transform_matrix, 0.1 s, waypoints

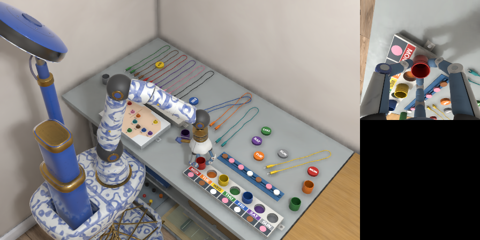R 298 -293 52, 2 -5 -100, 100 0 2, 36, tips 0 -25 146, 23 13 146, -23 13 146. Base. Camera -610 -967 1487, 52 45 -73, 67 -74 2
matrix: 0.004 1.000 0.023 0.298 0.999 -0.003 -0.053 -0.293 -0.053 0.023 -0.998 0.052; gripper: 0.036; thumb: 0.000 -0.025 0.146; index: 0.023 0.013 0.146; middle: -0.023 0.013 0.146
base: 0.000 0.000 0.000

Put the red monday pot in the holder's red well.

matrix: 0.003 1.000 0.000 0.299 1.000 -0.003 -0.014 -0.295 -0.014 0.000 -1.000 0.044; gripper: 0.022; thumb: 0.000 -0.016 0.143; index: 0.011 0.007 0.141; middle: -0.010 0.006 0.141
